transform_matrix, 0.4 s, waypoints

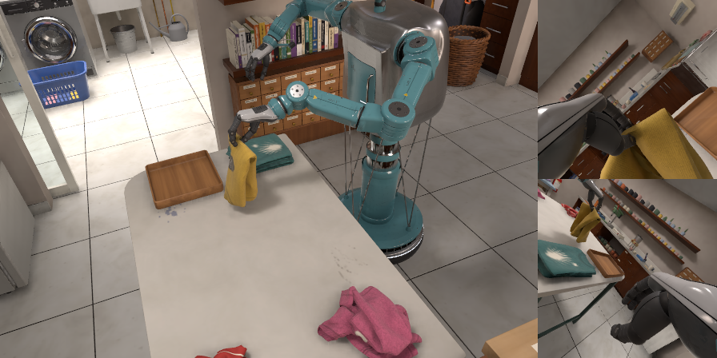R 461 -274 182, 27 12 -96, 88 37 29, 39, tips 15 20 124, 21 74 125, 4 74 125. L 702 251 238, 53 0 -85, -85 0 -53, 2, tips 11 -40 123, 18 -57 126, 4 -56 125. Base. Camera 943 1281 899, -24 -76 -61, -93 35 -7
right matrix: -0.391 0.880 0.269 0.461 0.921 0.373 0.116 -0.274 0.002 0.293 -0.956 0.182; gripper: 0.039; thumb: 0.015 0.020 0.124; index: 0.021 0.074 0.125; middle: 0.004 0.074 0.125
left matrix: -0.004 -0.849 0.528 0.702 -1.000 0.002 -0.004 0.251 0.002 -0.528 -0.849 0.238; gripper: 0.002; thumb: 0.011 -0.040 0.123; index: 0.018 -0.057 0.126; middle: 0.004 -0.056 0.125
base: 0.000 0.000 0.000

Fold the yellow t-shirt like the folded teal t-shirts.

right index: 0.021 0.073 0.125
left matrix: -0.003 -0.848 0.530 0.697 -1.000 0.001 -0.003 0.273 0.002 -0.530 -0.848 0.211; gripper: 0.000; thumb: 0.018 -0.066 0.111; index: 0.020 -0.036 0.117; middle: 0.005 -0.049 0.120
